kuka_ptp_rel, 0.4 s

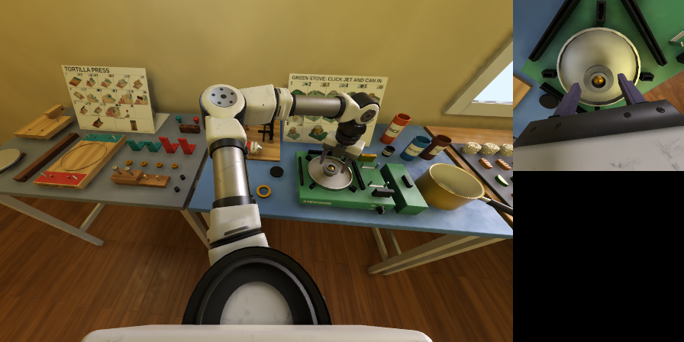R joints -18 108 95 101 74 82 -46, 667 -278 102, 0 -1 -100, -57 -82 0, 68. Torso joints 640. Base. Head 0 50. Camera 247 0 567, 64 0 -77, 0 -100 0

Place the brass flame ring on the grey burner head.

PTP_REL {A1 -13.58, A2 -0.19, A3 -6.48, A4 10.58, A5 -0.18, A6 2.84, A7 -8.45}
